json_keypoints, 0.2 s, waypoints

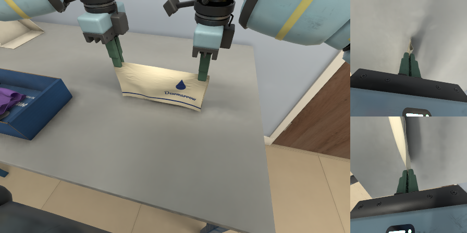R 571 33 136, 0 0 -100, 100 -1 0, 2. L 574 259 137, 0 -1 -100, 100 0 0, 2. Base. Head 14 50. Camera 234 19 370, 62 16 -77, 24 -97 0
{"right": {"points": [570.6, 32.5, 256.2, 559.9, 32.9, 136.2, 582.3, 32.7, 136.2]}, "left": {"points": [573.8, 261.0, 257.3, 585.4, 259.3, 137.4, 563.0, 259.3, 137.3]}, "base": [0.0, 0.0, 0.000], "head": [0.244, 0.873]}

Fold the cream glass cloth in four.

{"right": {"points": [564.3, 32.0, 251.2, 556.1, 32.3, 131.0, 576.8, 32.1, 131.4]}, "left": {"points": [568.5, 261.3, 251.8, 580.0, 259.7, 131.9, 558.8, 259.7, 131.8]}, "base": [0.0, -0.1, 0.000], "head": [0.246, 0.872]}
